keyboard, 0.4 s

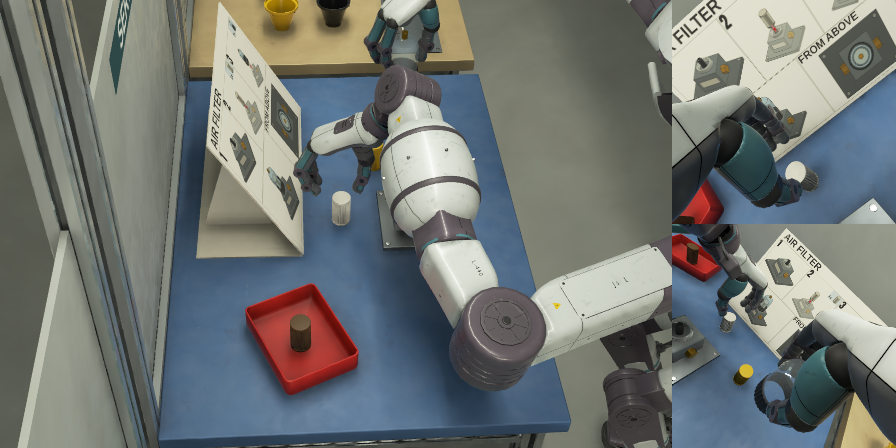R 139 1061 1489, 0 100 0, -92 0 -39, 46, tips 22 24 153, 30 90 154, 6 91 155. L 16 1182 1273, 1 100 -1, 99 -1 -11, 54, tips 22 -21 154, 30 -96 155, 5 -96 154. Camera 2126, 1 71 70, 100 -1 0

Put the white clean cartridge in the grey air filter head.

R> x15 L> d2 f42 x9 thumb 0 -1 0 index 0 4 0 middle 0 4 0
